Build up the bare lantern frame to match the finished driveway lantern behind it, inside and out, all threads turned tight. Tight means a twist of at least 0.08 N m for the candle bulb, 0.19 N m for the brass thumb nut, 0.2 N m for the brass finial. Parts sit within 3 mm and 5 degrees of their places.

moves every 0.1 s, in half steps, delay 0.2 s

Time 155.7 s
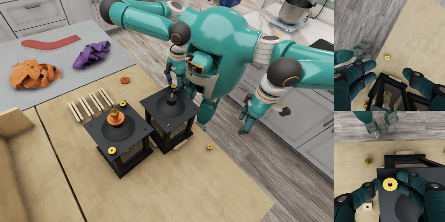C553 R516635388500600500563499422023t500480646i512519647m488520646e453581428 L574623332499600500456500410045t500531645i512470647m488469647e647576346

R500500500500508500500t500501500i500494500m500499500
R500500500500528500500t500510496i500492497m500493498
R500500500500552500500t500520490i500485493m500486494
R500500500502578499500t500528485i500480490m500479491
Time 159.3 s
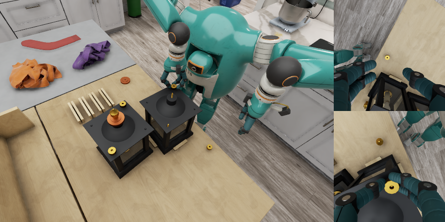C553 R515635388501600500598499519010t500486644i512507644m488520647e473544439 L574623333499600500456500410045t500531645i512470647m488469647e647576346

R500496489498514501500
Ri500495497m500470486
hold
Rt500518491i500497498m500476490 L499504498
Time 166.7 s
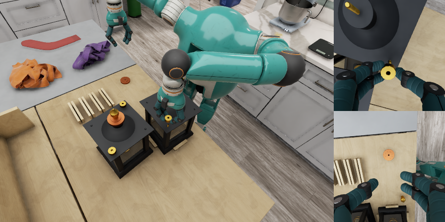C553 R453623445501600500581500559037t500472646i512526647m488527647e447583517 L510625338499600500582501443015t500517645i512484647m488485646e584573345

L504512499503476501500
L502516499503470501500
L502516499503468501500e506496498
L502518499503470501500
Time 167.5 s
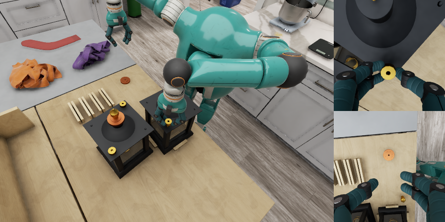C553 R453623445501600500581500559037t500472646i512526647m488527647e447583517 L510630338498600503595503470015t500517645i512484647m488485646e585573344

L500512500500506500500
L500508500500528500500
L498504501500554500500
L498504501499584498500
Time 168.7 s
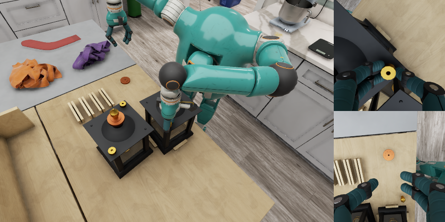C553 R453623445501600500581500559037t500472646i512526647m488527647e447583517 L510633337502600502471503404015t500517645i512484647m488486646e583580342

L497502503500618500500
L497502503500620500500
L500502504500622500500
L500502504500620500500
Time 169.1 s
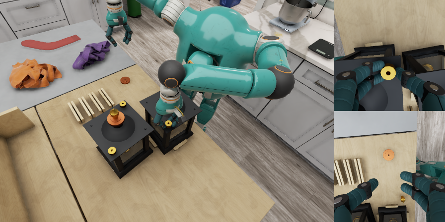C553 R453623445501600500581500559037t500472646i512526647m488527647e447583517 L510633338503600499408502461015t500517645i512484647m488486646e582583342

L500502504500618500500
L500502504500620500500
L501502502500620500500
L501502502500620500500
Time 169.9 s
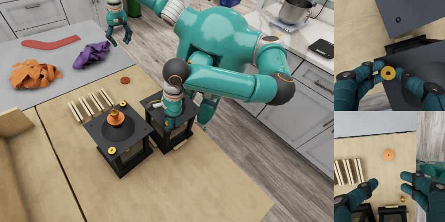C553 R453623445501600500581500559037t500472646i512526647m488527647e447583517 L510634338498600497479502598015t500517645i512484647m488485646e585587340

L500502500502618499500
L500502500502618499500
L499502498500614500500
L499502498500598500500
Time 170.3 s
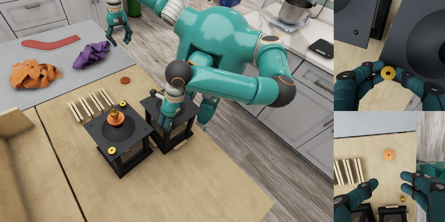C553 R453623445501600500581500559037t500472646i512526647m488527647e447583517 L511634338497600500562502578015t500517645i512484647m488485646e586589339

L498502501500572500500
L498502501500540500500
L498502501500514500500
hold
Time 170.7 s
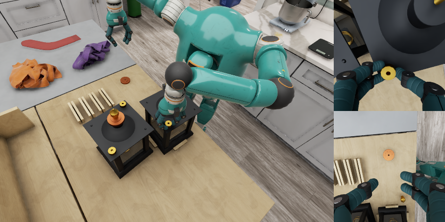C553 R453623445501600500581500559037t500472646i512526647m488527647e447583517 L511634338497600502597503525015t500517645i512484647m488486646e586591339

hold
L498498501499496496500t500485493i500514494m500511496
L497496503498494494500t500495498i500505498m500504499
L497496503496494495500t500501500i500499500m500499500
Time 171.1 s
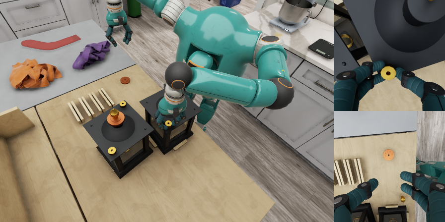C553 R453623445501600500581500559037t500472646i512526647m488527647e447583517 L511634338497600502597503523015t500517645i512484647m488486646e586591339

L499498503499492498500t500502500i500498500m500498500
L499498503500470500500t500502500i500496500m500496500
L499498503500444500500t500503500i500496500m500496500
L498500501500416500500t500505500i500495500m500494500
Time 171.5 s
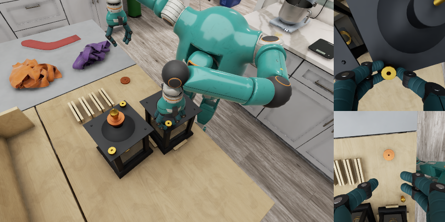C553 R453623445501600500581500559037t500472646i512526647m488527647e447583517 L510633338500600500596500530020t500520646i512482647m488483647e584590340

L498500501500394500500t500503500
L500500500500384500500m500497500
L500500500500382500500
L500502500500382500500
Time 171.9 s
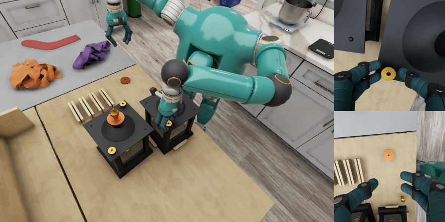C553 R453623445501600500581500559037t500472646i512526647m488527647e447583517 L510633338500600500557500582029t500524646i512477647m488478647e583589340

L498500501500384500500e503486503
L497500499500384500500
L497500499498382501500
L500502500500382500500
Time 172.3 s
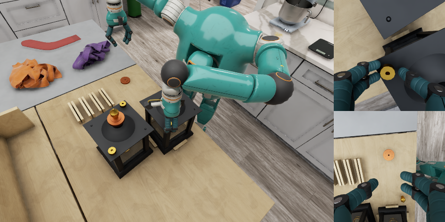C553 R453623445501600500581500559037t500472646i512526647m488527647e447583517 L510633338500600500474500596030t500524646i512477647m488477647e584587340

L500500500500382500500
L499500498500384500500
L499500498500384500500
L499500498500382500500
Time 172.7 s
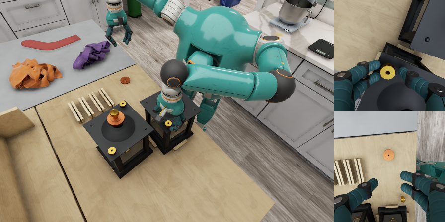C553 R453623445501600500581500559037t500472646i512526647m488527647e447583517 L510633338500600500409500541030t500524646i512477647m488477647e584585341

L501500497500382500500
L501500497500384500500e503482503
L502500499500382500500
L502500499500382500500
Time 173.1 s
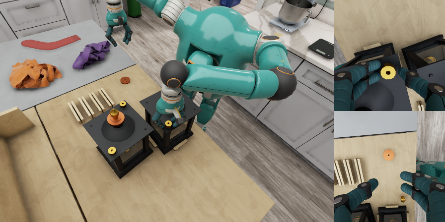C553 R453623445501600500581500559037t500472646i512526647m488527647e447583517 L510633338500600500410500457030t500524646i512477647m488477647e584583341

L500500500500384500500
L502500499500384500500
L502500499500382500500
L503500501500382500500
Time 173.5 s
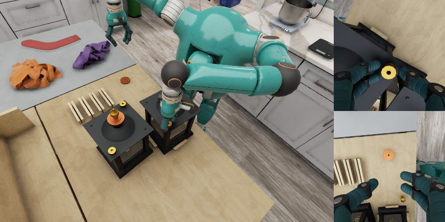C553 R453623445501600500581500559037t500472646i512526647m488527647e447583517 L510633338500600500475500403030t500524646i512477647m488477647e584580342

L501500502500382500500
L501500502500382500500
L500500500500386500500
L502500499500406500500
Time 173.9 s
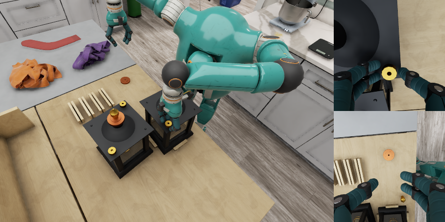C553 R453623445501600500581500559037t500472646i512526647m488527647e447583517 L510633338499600500559500419030t500524646i512477647m488477647e585577343

L500500500500428500500e499484509
L500500500500460500500
hold
hold
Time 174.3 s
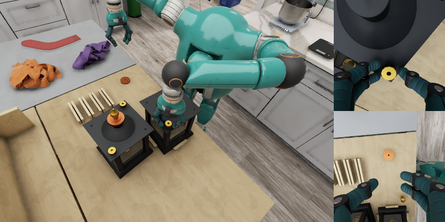C553 R453623445501600500581500559037t500472646i512526647m488527647e447583517 L510633338500600500595500469030t500524646i512477647m488477647e585574344

L500500500
Lt500495500i500504500m500504500
L500500500500502500500i500505500m500505500
L500500500500504500500t500495500i500505500m500505500
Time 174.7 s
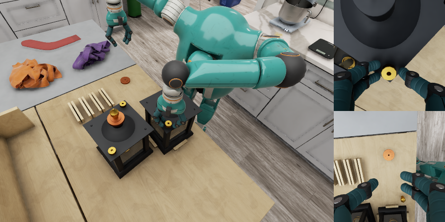C553 R453623445501600500581500559037t500472646i512526647m488527647e447583517 L510633338500600500596500471030t500524646i512477647m488477647e585573345

L499502498500504500500t500495500i500505500m500505500
L499502498500504500500t500499500i500505500m500505500
L500500500500506500500i500505500m500505500
L500500500500510500500t500494498i500504499m500504499
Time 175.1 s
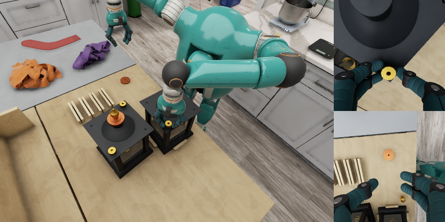C553 R453623445501600500581500559037t500472646i512526647m488527647e447583517 L510633338500600500595500469019t500519646i512483647m488482647e585573344

L500500500500530500500t500482493i500510496m500511496
L501500497500554500500t500473487i500517492m500518492
L499500498500584500500t500471485i500520491m500520491
L497500499500604500500i500521490m500521490
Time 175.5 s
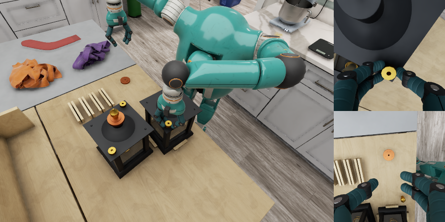C553 R453623445501600500581500559037t500472646i512526647m488527647e447583517 L510633338499600500589500454017t500518646i512485647m488484647e585574344

L497500499500616500500
L498498501500616500500t500473486i500520491
L498498501500618500500m500522490
L496498501500618500500
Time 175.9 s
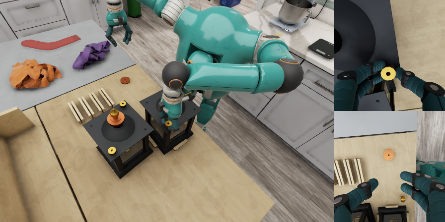C553 R453623445501600500581500559037t500472646i512526647m488527647e447583517 L510633337499600500531500405015t500517645i512485646m488484647e585577343

L496498501500616500500
L498498501500618500500
L498498501498618501500
L499498503498616501500
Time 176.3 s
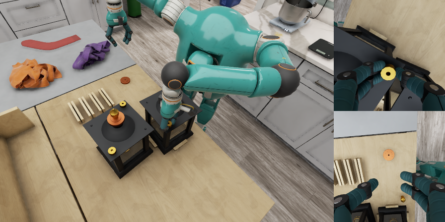C553 R453623445501600500581500559037t500472646i512526647m488527647e447583517 L510633337500600501447500415015t500517645i512485646m488484647e584581342

L499498503500616500500
L499498503500618500500
L499498503500616500500
L499498503500616500500
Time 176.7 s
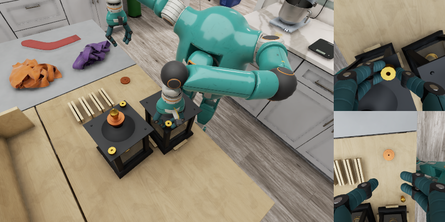C553 R453623445501600500581500559037t500472646i512526647m488527647e447583517 L510634338500600500401500486015t500517645i512485646m488484647e584583341

L501498502500618500500
L501498502500620500500
L501498502500618500500
L500498500500616500500
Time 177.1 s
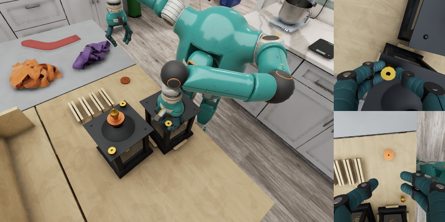C553 R453623445501600500581500559037t500472646i512526647m488527647e447583517 L510634338500600500425500567015t500517645i512485646m488484647e584586341

L500498500500618500500
L502498499500618500500
L502498499500616500500
L502498499500616500500
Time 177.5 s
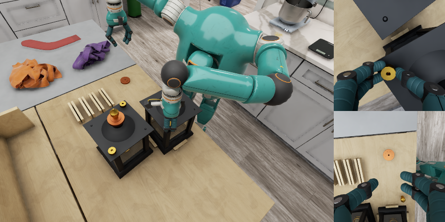C553 R453623445501600500581500559037t500472646i512526647m488527647e447583517 L510634338500600500503500600015t500517645i512485646m488484647e584588340

L499498498500616500500
L499498498500614500500
L499498498500596500500
L499498498500572500500
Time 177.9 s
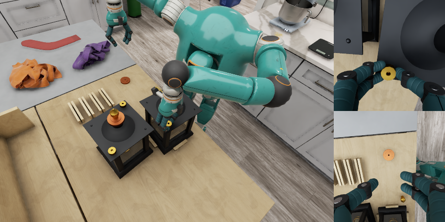C553 R453623445501600500581500559037t500472646i512526647m488527647e447583517 L510634338500600500578500563015t500517645i512486646m488484647e584590340

L499498498500540500500
hold
hold
Lt500479491i500515494m500517493
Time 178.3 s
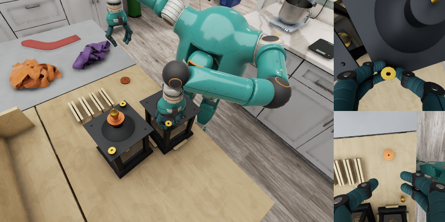C553 R453623445501600500581500559037t500472646i512526647m488527647e447583517 L510634338500600500597501523015t500517645i512486646m488484647e584591340

L497496499500496500500t500493497i500505498m500506498
L497496499500494500500t500501500i500499500m500499500
L500498500500488500500t500502500i500498500m500498500
L500498500500468500500t500502500i500496500m500497500
L500500500500444500500t500503500i500496500m500496500
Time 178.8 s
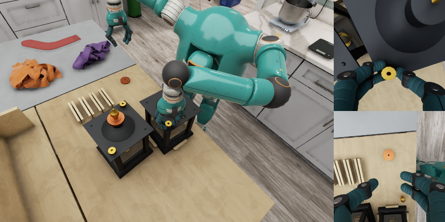C553 R453623445501600500581500559037t500472646i512526647m488527647e447583517 L510634338500600500597500524017t500519646i512485646m488484647e584591340

L498500501502416499500t500505500i500494500m500495500e500490500
L498502501502396499500t500503500
L500500500500384500500
L501498502498382501500
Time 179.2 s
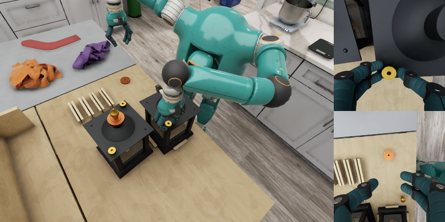C553 R453624445501600500581500559037t500472646i512526647m488527647e447583517 L510633338500600500580500560025t500522646i512481646m488480647e584589340

L499500503500382500500
L498500501500382500500
L497500499500384500500
L497500499500384500500
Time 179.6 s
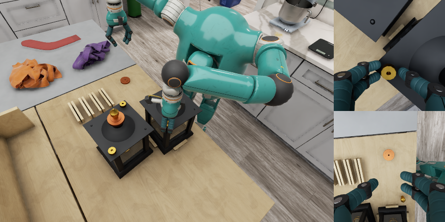C553 R453623445501600500581500559037t500472646i512526647m488527647e447583517 L510633338500600500506500600029t500524646i512478646m488477647e584588340

L500500500500382500500
L500500500500384500500e503484503
L500500500500382500500
L499498498498382501500
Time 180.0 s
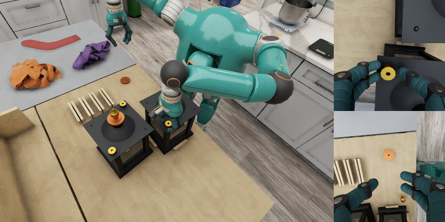C553 R453624445501600500581500559037t500472646i512526647m488527647e447583517 L510633338500600500427500569030t500524646i512477646m488477647e583586340

L501500497500382500500
L501500497500384500500
L499500498500382500500
L500500500500384500500
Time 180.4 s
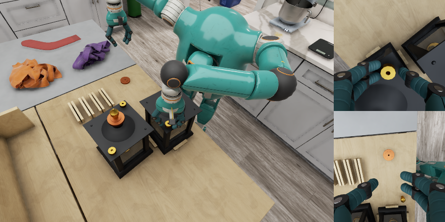C553 R453623445501600500581500559037t500472646i512526647m488527647e447583517 L510633338500600500401500489030t500524646i512477646m488477647e584583341

L502500499500382500500
L502498499500382500500
L502500499500384500500
L502500499500382500500e503480507
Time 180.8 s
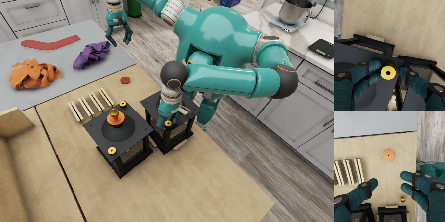C553 R453624445501600500581500559037t500472646i512526647m488527647e447583517 L510633337500600500445500416030t500524646i512477646m488477647e584581342

L503500501500382500500
L501498502500384500500
L501504502500382500500
L500500500500384500500
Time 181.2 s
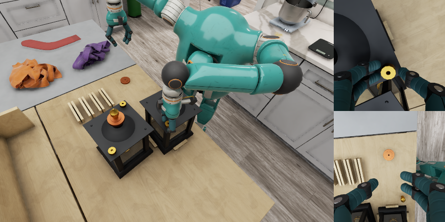C553 R453623445501600500581500559037t500472646i512526647m488527647e447583517 L510633337499600500529500404030t500524646i512477646m488477647e585577343

L502498499500404500500
L500500500500428500500
L501500502500460500500
hold
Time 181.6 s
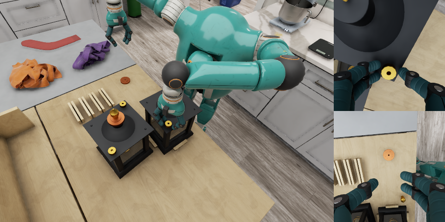C553 R453623445501600500581500559037t500472646i512526647m488527647e447583517 L510633338500600500589500455030t500524646i512477646m488477647e585575344

hold
hold
L499500498500502500500t500494500i500504500m500506500
L499502498500504500500
L500502500500504500500i500504501m500506500
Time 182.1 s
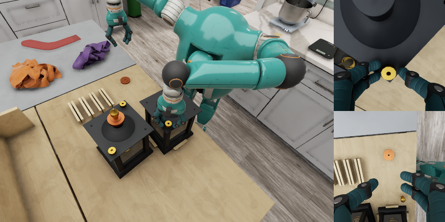C553 R453623445501600500581500559037t500472646i512526647m488527647e447583517 L510633338500600500596501471030t500524646i512477646m488477647e585574344

L500500500500506500500t500494499i500505500m500506499
L500498500500506500500t500499500i500505500m500506500
L500500500500508500500i500506500m500501500
L500500500500528500500t500494498i500504499m500504499
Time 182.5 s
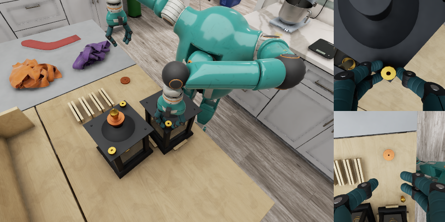C553 R453623445501600500581500559037t500472646i512526647m488527647e447583517 L510633337500600500595501468019t500518646i512482647m488483647e585574344

L500500500500556500500t500483493i500511496m500512495
L499500498500584500500t500474487i500518492m500519491
L499500498500606500500t500473485i500520490m500521490
L497498499500614500500t500473486i500521491m500521491
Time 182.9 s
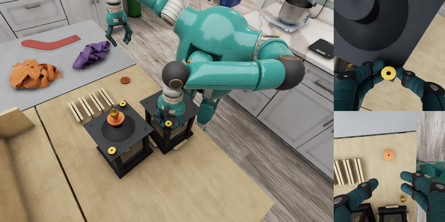C553 R453623445501600500581500559037t500472646i512526647m488527647e447583517 L510633337500600500585501448016t500517646i512484647m488485647e585575344

L498498501500616500500m500521491
L498498501500618500500
L498498501500618500500i500520491
L498498501500618500500
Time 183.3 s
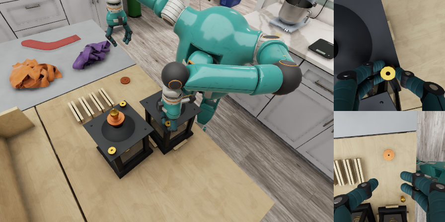C553 R453623445501600500581500559037t500472646i512526647m488527647e447583517 L510634337500600501520501402013t500516645i512485646m488485646e585579342

L498498501498616501500
L498498501498616501500
L500498500500616500500
L500498500500616500500
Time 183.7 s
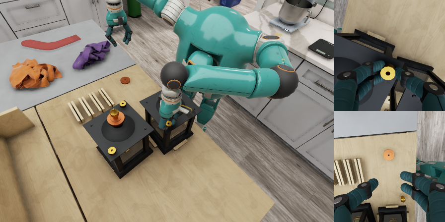C553 R453623445501600500581500559037t500472646i512526647m488527647e447583517 L510634337500600500438500422013t500515645i512485646m488485646e584582342

L500498500500618500500
L500498500500618500500
L500498500500616500500
L502498499500616500500
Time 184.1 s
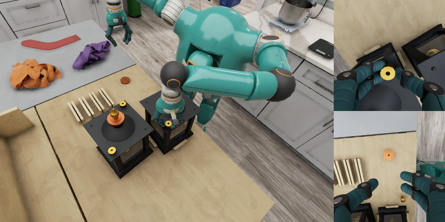C553 R453623445501600500581500559037t500472646i512526647m488527647e447583517 L509634338500600500400500497013t500515645i512485646m488485647e584585341

L502498499501616502500
L501498497501618502500
L501498497500618500500
L499498498498618501500
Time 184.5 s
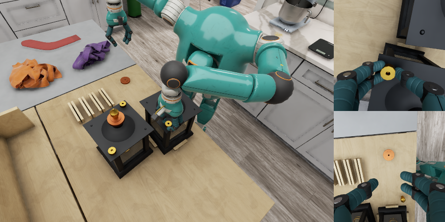C553 R453623445501600500581500559037t500472646i512526647m488527647e447583517 L510634338500600500433500574013t500515645i512485646m488485647e584587340

L499498498500618500500
L499498498500616500500
L499498496500618500500
L499498496501618502500
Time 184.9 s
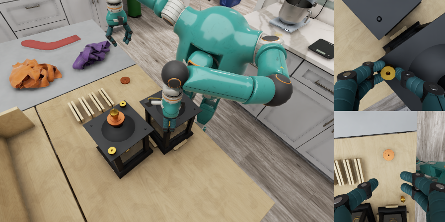C553 R453623445501600500581500559037t500472646i512526647m488527647e447583517 L510634338500600500513500599013t500516645i512485646m488486646e584589340

L499498496501612502500
L499498498500596500500
L497498499500570500500
L497498499500540500500
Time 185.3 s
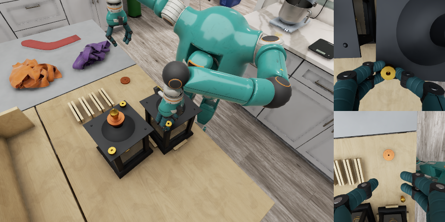C553 R453623445501600500581500559037t500472646i512526647m488527647e447583517 L511634338500600500584500554013t500516645i512485646m488486646e584591340

hold
hold
L497498499500500500500
hold
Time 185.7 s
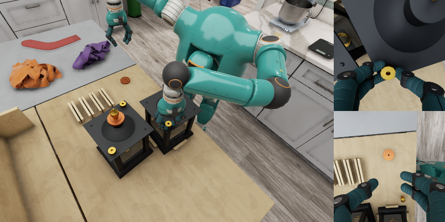C553 R453623445501600500581500559037t500472646i512526647m488527647e447583517 L511634338500600500597500523013t500516645i512485646m488486646e584591339

hold
L497496499500496500500t500480491i500515494m500516493
L497496499500494500500t500493497i500505498m500506498
L497496499500494500500t500501500i500499500m500499500
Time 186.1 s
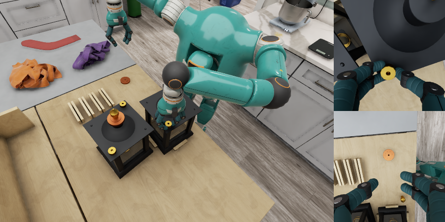C553 R453623445501600500581500559037t500472646i512526647m488527647e447583517 L511634338500600500597500523013t500516645i512485646m488486646e584591340

L498496501500490500500t500502500i500498500m500498500
L498498501500470500500t500502500i500496500m500497500
L500500500500444500500t500503500i500496500m500496500e503488501
L500500500500416500500t500505499i500494500m500493500
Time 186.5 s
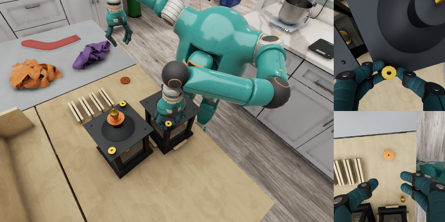C553 R453623445501600500581500559037t500472646i512526647m488527647e447583517 L510633338500600500596500530019t500519646i512483647m488484647e584591340

L499500503500394500500t500505499
L499500503500386500500t500502500m500496500
L498500501500384500500
L500500500500380500500
